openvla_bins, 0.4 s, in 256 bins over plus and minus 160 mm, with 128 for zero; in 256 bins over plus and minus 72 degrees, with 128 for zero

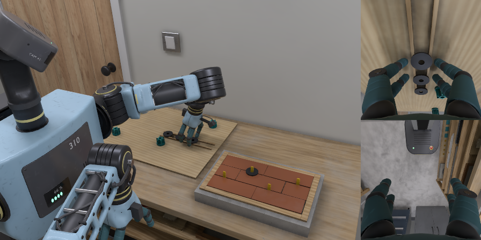R -117 266 777, 7 85 52, 47 -48 74, 112, tips 19 -66 131, 19 66 131, -19 66 131, -19 -66 131. L 37 70 1429, -14 78 61, -50 48 -72, 49, tips 19 33 131, 19 -33 131, -19 -33 131, -19 33 131. Base. Camera 832, -7 -85 -52

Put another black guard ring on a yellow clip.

128 128 128 128 128 128 255 128 128 128 128 128 128 128 128 128 128 128 128 128 128 128 128 128 128 52 128 119 128 128 136 128 128 137 128 128 119 128 128 128 128
